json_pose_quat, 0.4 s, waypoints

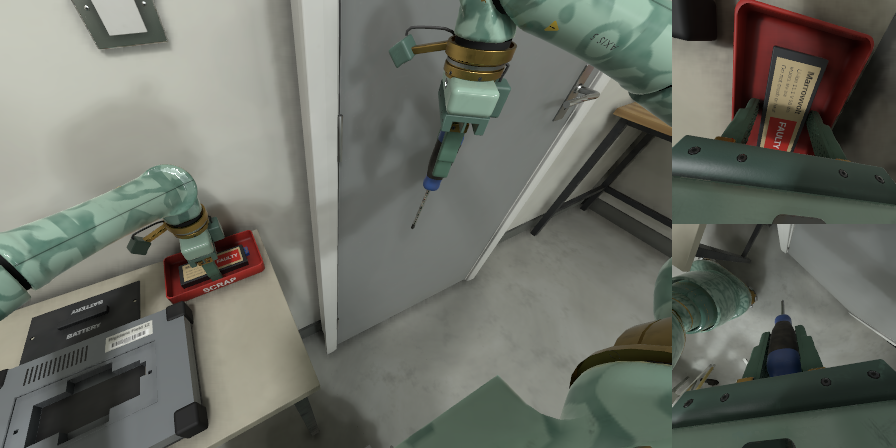R 403 -330 274, 1 0 -100, 78 -63 0, 29. L 586 48 20, 1 -1 -100, 100 0 1, 62. Base. Camera 166 -36 504, 61 -31 -73, -45 -89 0
{"right": {"position": [0.403, -0.330, 0.274], "rotation": [0.000, -0.903, -0.429, -0.005], "gripper": 0.029}, "left": {"position": [0.586, 0.048, 0.020], "rotation": [0.008, 0.708, 0.706, 0.001], "gripper": 0.062}, "base": [0.000, 0.000, 0.000]}

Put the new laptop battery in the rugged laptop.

{"right": {"position": [0.403, -0.330, 0.275], "rotation": [-0.002, -0.902, -0.433, -0.002], "gripper": 0.000}, "left": {"position": [0.586, 0.047, 0.026], "rotation": [0.008, 0.705, 0.709, 0.002], "gripper": 0.067}}
